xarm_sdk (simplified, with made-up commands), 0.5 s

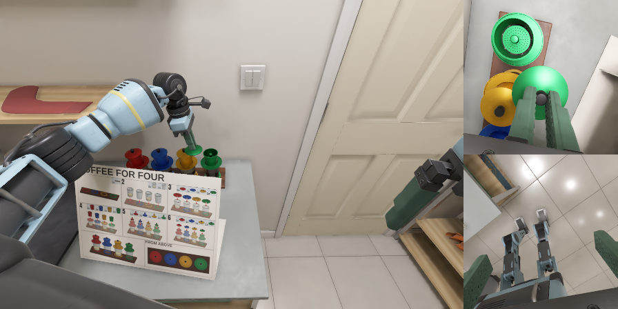R 300 -198 414, 0 0 -100, -14 -99 0, 110. L 608 291 222, 3 -17 -99, -97 -26 1, 12. Base. Head 15 40. Camera 135 22 620, 74 20 -64, 26 -97 0
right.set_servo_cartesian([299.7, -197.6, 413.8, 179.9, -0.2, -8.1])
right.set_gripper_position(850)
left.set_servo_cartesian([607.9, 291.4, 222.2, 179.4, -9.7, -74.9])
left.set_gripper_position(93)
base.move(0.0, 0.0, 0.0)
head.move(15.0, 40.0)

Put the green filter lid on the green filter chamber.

right.set_servo_cartesian([299.6, -197.6, 413.8, 179.9, -0.1, -8.1])
left.set_servo_cartesian([640.3, 265.9, 192.0, 179.9, -9.7, -73.6])
left.set_gripper_position(3)
head.move(14.8, 40.0)
